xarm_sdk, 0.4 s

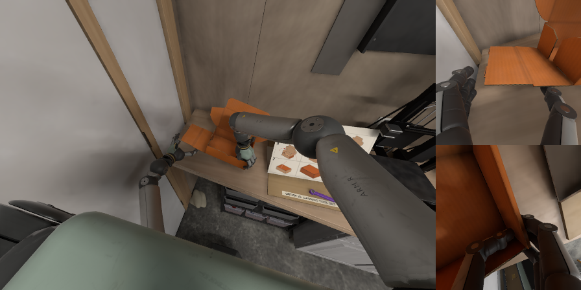R 588 -10 45, 3 -19 -98, -35 -92 17, 2, tips 0 2 137, 23 15 147, 0 22 146, -23 7 143. L 600 334 86, 94 -10 -34, -20 -94 -29, 118, tips 0 68 145, 23 -68 147, 0 -68 147, -23 -67 147. Base. Camera 126 20 718, 62 17 -76, 26 -97 0
right.set_servo_cartesian([587.9, -10.0, 44.8, 170.2, -5.2, -19.7])
right.set_gripper_position(11)
right.move_thumb(0.0, 2.1, 136.6)
right.move_index(23.0, 15.1, 146.7)
right.move_middle(0.0, 21.5, 146.5)
right.move_ring(-23.0, 7.2, 142.7)
left.set_servo_cartesian([599.6, 333.9, 86.0, -139.5, -63.8, -49.7])
left.set_gripper_position(798)
left.move_thumb(0.0, 68.4, 144.9)
left.move_index(23.0, -67.7, 146.8)
left.move_middle(0.0, -67.7, 146.9)
left.move_ring(-23.0, -67.1, 146.8)
base.move(0.0, 0.0, 0.0)

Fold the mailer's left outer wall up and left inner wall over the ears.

right.set_servo_cartesian([585.7, -5.4, 33.0, 170.7, -4.8, -19.4])
right.set_gripper_position(1)
right.move_thumb(0.0, 14.4, 128.7)
right.move_index(23.0, -3.1, 139.5)
right.move_middle(0.0, 1.1, 139.9)
right.move_ring(-23.0, -1.5, 139.7)
left.set_servo_cartesian([604.8, 337.1, 83.1, -137.3, -62.7, -53.2])
left.set_gripper_position(791)
left.move_thumb(0.0, 67.1, 145.3)
left.move_index(23.0, -67.3, 146.8)
left.move_middle(0.0, -67.0, 146.9)
left.move_ring(-23.0, -67.0, 146.6)
